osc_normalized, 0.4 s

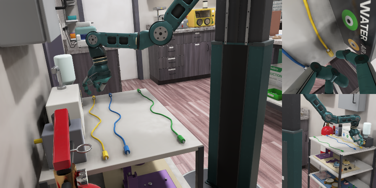R 398 -417 36, 0 -50 -87, 1 -87 50, 40, tips 0 30 106, 24 14 152, -24 14 152. Base. Camera 897 447 350, -63 -70 -33, -73 68 -7

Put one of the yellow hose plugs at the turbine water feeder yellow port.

[0.016, -0.001, -0.158, 0.002, 0.001, 0.109, 0.46, 0.000, 0.000, 0.000, 0.000, 0.000, 0.000, 0.000, 0.000, 0.000, 0.000, 0.000, 0.000]
